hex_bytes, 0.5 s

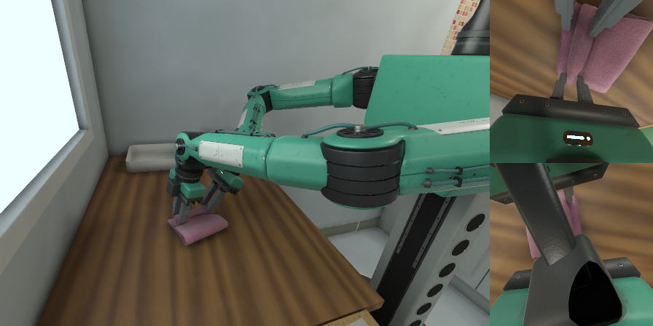R -78 408 588, -48 84 -27, -60 -9 79, 23. L -148 409 525, -21 98 -4, 63 10 -77, 23. Base. Camera 1227, 3 41 91, 100 -8 0

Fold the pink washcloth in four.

89A89271F7D4808806BCA7C77646F28378047F5BD3800800800
